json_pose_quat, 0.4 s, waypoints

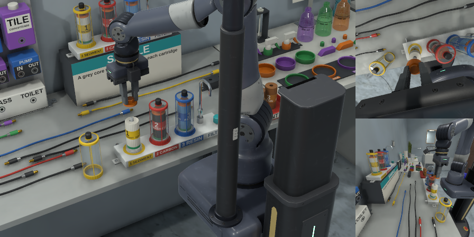R 340 216 1013, 0 0 -100, 5 -100 0, 23. Base. Camera -965 821 1949, 70 -41 -58, -52 -86 -2
{"arm": {"position": [0.340, 0.216, 1.013], "rotation": [0.001, -1.000, -0.024, 0.000], "gripper": 0.023}, "base": [0.000, 0.000, 0.000]}

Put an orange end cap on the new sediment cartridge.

{"arm": {"position": [0.340, 0.217, 0.962], "rotation": [0.001, -1.000, -0.024, -0.001], "gripper": 0.001}}
